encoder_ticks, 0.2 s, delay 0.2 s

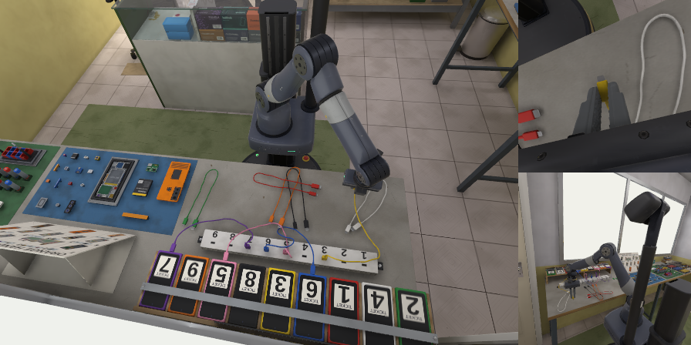R joints -39 43 76 13 76 -138, 380 328 46, -32 2 -95, 12 99 -2, 12. Torso joints 463. Base. Camera 891 130 908, -52 -14 -84, -14 99 -8
1599,2538,2909,2198,2910,473,12,463,0,0,2048

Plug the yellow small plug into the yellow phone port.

1614,2434,2849,2142,3017,838,0,463,0,0,2048
